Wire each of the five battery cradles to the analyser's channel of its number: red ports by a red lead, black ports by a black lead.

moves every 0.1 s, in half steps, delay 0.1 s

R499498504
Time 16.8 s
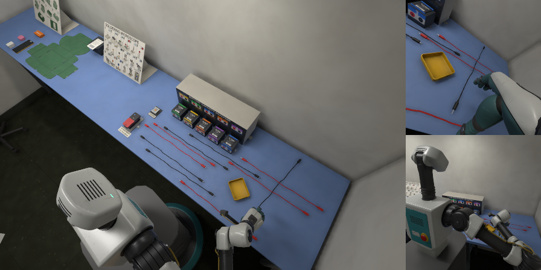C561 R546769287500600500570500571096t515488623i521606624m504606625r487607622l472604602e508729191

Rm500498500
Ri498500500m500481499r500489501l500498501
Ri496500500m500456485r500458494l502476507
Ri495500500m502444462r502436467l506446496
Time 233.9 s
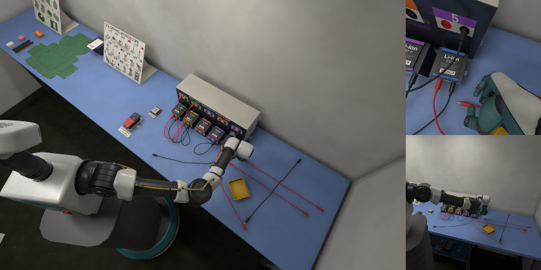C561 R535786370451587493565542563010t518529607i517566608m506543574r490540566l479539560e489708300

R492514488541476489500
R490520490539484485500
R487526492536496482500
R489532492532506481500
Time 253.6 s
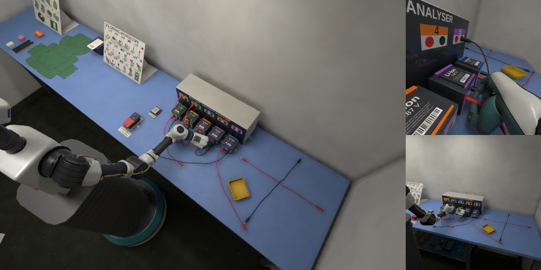C561 R502796403545586524581472448000t516536606i518558609m506544567r490542558l478541552e408752344

Rt501491502i499509499m500500502l500499503
Rt500496500i499504500m500500502r500500502l500500502
Ri500500501m500500504
R496494497t500501499
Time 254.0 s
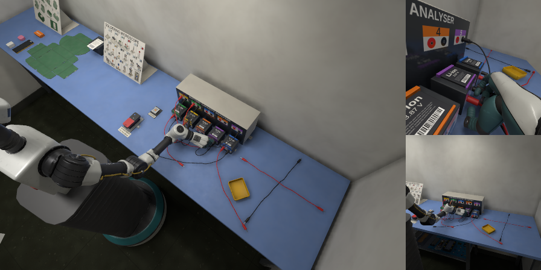C561 R502796404545586525581472448013t517527607i517567607m506543571r490541563l478539558e408752344

R487482492500502498500r500500502l500500501
R480470484500508498500m500500501
R482458477502520498500
R489448468508532499500
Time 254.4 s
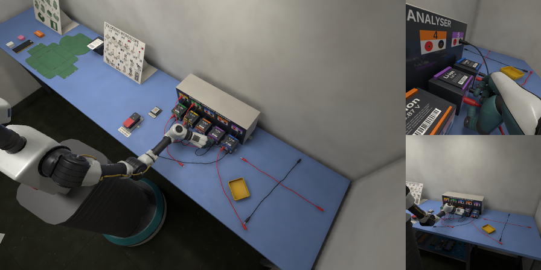C561 R500792402547585523579472445011t517528606i517566608m506543574r490541565l478539559e406753343

R502438456516548501500
R514434446520558499500
R520436445522564500500
R522440445522564500500
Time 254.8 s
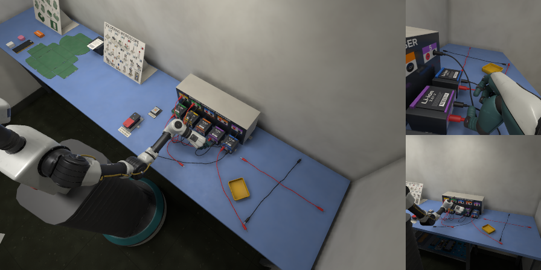C561 R501780392554583516555479419011t517528606i517566608m506543574r490541566l478539559e410751345

R519444447522564500500
R517446448522564500500
R512450453520560499500
R509454461516550499500
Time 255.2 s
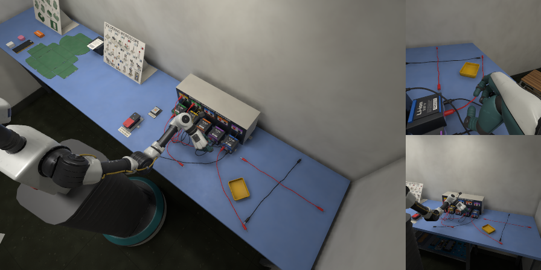C561 R505771383558581506520493402011t517528606i517566608m506543574r490541566l478539559e417745349

R504472476508528499500
hold
hold
hold
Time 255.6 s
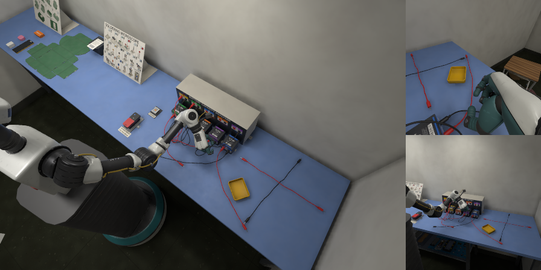C561 R507766377558581498497500400011t517528606i517566608m506543574r490541566l478539559e422740351

R496496499500500500500
B500501500
B501507497
B504518492
B507532487
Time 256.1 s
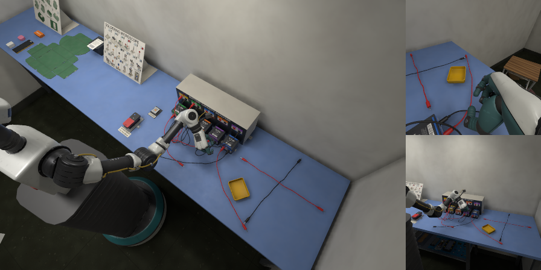C561 R507766377558581498496500400011t517528606i517566608m506543574r490541566l478539559e421740351

B510544482
B512554478
B513560475
B514563474
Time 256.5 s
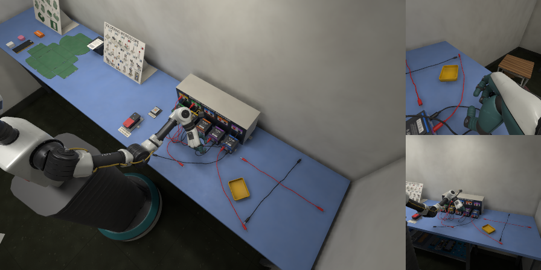C561 R493765381558581495491500400011t517528606i517566608m506543574r490541566l478539559e404741361

B514563473
B514561474
B512554478
B510545481
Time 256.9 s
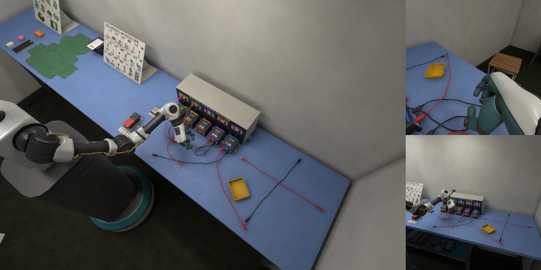C561 R476765386558581490483500401011t517528606i517566608m506543574r490541566l478539559e387740372

B507534486
B504522491
hold
hold
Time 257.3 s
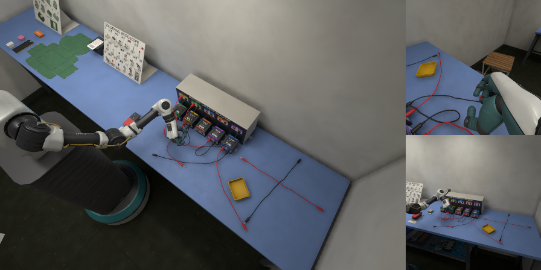C561 R467765390557581488479500402011t517528606i517566608m506543574r490541566l478539559e380740377

hold
hold
hold
hold
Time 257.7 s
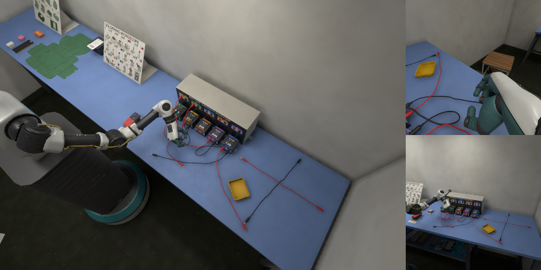C561 R469766388557581488479500402011t517528606i517566608m506543574r490541566l478539559e380740377

hold
hold
hold
hold
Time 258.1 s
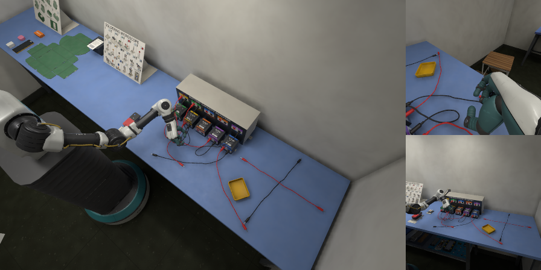C561 R468765389557581488480500402011t517528606i517566608m506543574r490541566l478539559e380740377

R496500497
R490514486500504498500
R483530469499508494500
R484542438497516493500
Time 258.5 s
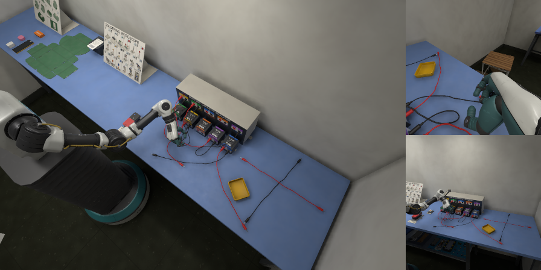C561 R467768387558581487478500403011t517528606i517566608m506543574r490541566l478539559e379743375

R488546417497522493500
R483560414495524503500
R474574430498520514500
R471574469506518521500
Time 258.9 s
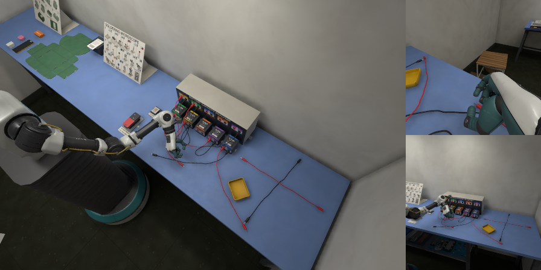C561 R464780371556580477464498407011t517528606i517566608m506543574r490541566l478539559e378746366

R474566499514518525500
R481550513518516523500
R490538508517514519500
R498518502510510510500
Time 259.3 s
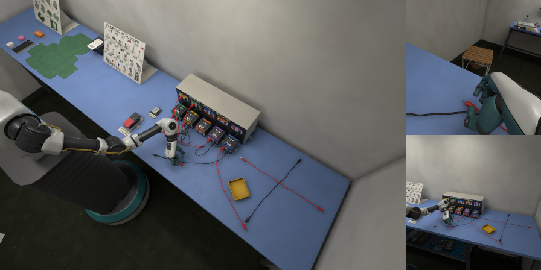C561 R459794370539590479454500411011t517528606i517566608m506543574r490541566l478539559e381742370

R498504500
hold
hold
hold
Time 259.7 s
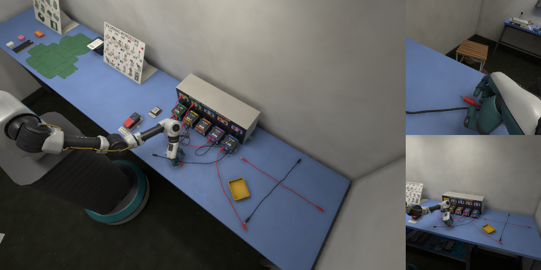C561 R460796370536591481451501413011t517528606i517566608m506543574r490541566l478539559e382741370

R507506485500502500500
R515518470498506502500
R520526467498506502500
R512526476498506500500
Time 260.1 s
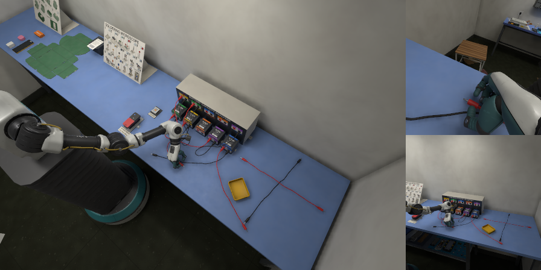C561 R462799366534591479448500415011t517528606i517566608m506543574r490541566l478539559e386737372

R497518491
R483510505
R475504516
R473500516
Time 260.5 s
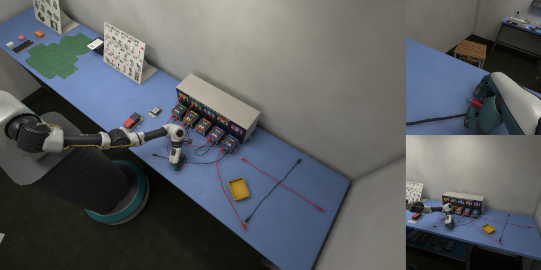C561 R461803366535591478447499415011t518528606i517566608m506543574r490541566l478539559e386737374

R478498512
hold
Rt498500500
hold
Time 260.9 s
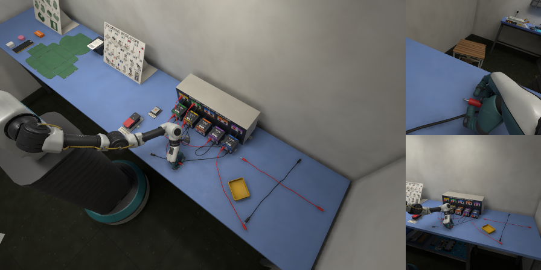C561 R459803367535591478447500415011t519528606i517566608m506543574r490541566l478539559e384739373

Rt497500500
R494498501
R489498504
R484498507
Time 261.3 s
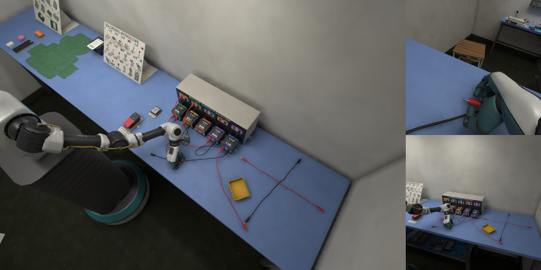C561 R458803368535591478447500415011t519528606i517566608m506543574r490541566l478539559e383739373

R483498507t496500501
R483498505t496501500
hold
Rt495502499
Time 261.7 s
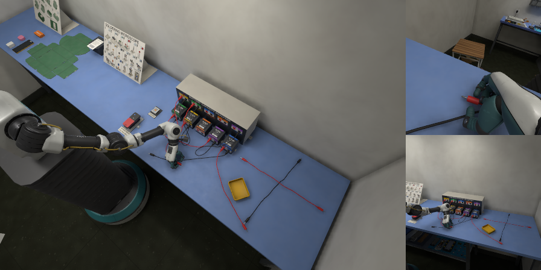C561 R457803369535591478446500416012t518527607i517566608m506543574r490541566l478539559e382741372

hold
Rt496502499
hold
hold
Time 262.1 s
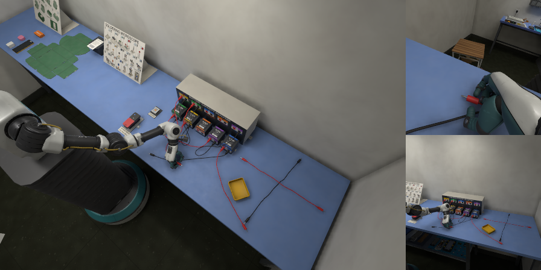C561 R457803369535591478446500416012t518527607i517566608m506543574r490541566l478539559e382741372

Rt498506499i500495500
Rt499505500
Rt500505500i501494500
Ri501494500
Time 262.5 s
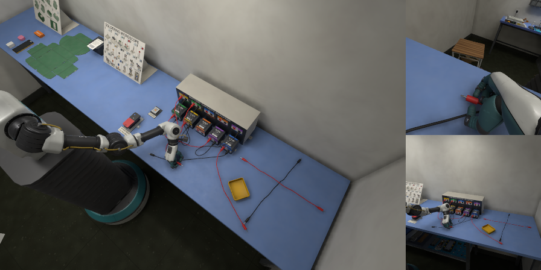C561 R456803369535591478447500415007t518530607i518562608m506543574r490541566l478539559e382741372

Ri501494499
Rt499503499i500494499
Rt499502499i500499499
R496496499t500506497i501494497m500500499r500500499
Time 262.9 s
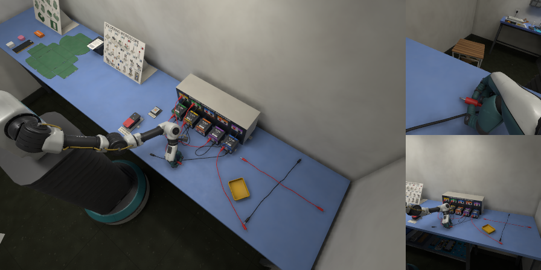C561 R456803369535591478447500415003t518531607i518556608m506543574r490541566l478539559e382741372

Rt500513493i502488493m500500497r500500497l501500498
Rt501518490i503483490
R498490500500498500500i502484490m500500497r500500497l501501497
R498476498498496500500m500500497r500500497
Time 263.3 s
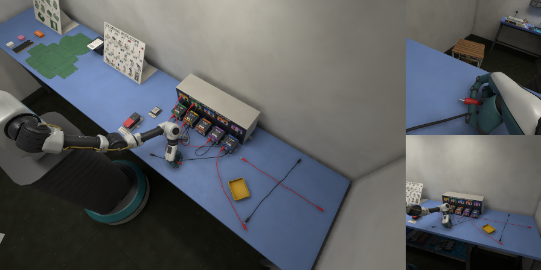C561 R456803369534591478447499415001t517533607i521555608m506543571r490541563l479540557e381741372

R504460489494492499500t502518490m500500497l500500498
R516448466490490496500i503484489m500500497r500500497l500500498
R531438451489486492500
R550422456490480486500m500500497r499500497l500501498
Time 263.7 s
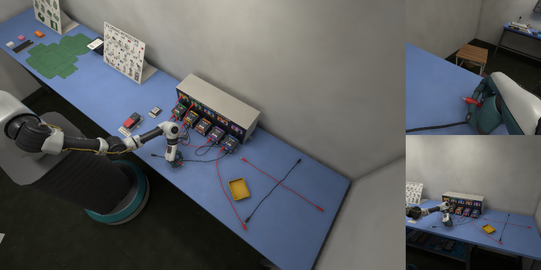C561 R460794363538589475453496412000t518534607i519555608m506543567r491541559l479540554e381744365

R564410473495472483500
R571406488497468481500m500500497r500501498l500501498
R574406493497464483500
R573410486493462484500
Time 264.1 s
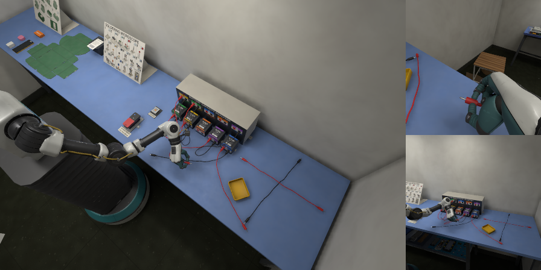C561 R473778360551584482470498405000t518534607i519555608m506543565r490541557l478541552e384743359

R571414478488462488500m500501499r500501499l500501499
R555432477488470490500
R538450482491478492500
R516474493
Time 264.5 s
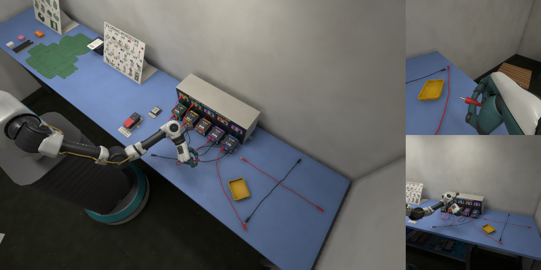C561 R487763356561579489493492401001t518534607i519555608m506544563r490542556l478542551e388739352

R502488498498496498500
R496496501
hold
hold
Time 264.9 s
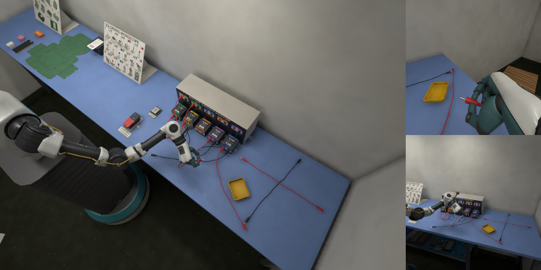C561 R488761356562578490496491401001t518534607i519555608m506544563r490542556l478542551e389739350

hold
hold
R496500497
hold
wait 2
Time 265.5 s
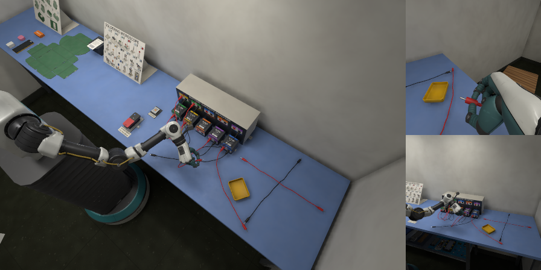C561 R488761355562578490496491401001t518534607i519555608m506544563r490542556l478542551e388739350

B500499502
B500493509
B500484520
B500475531
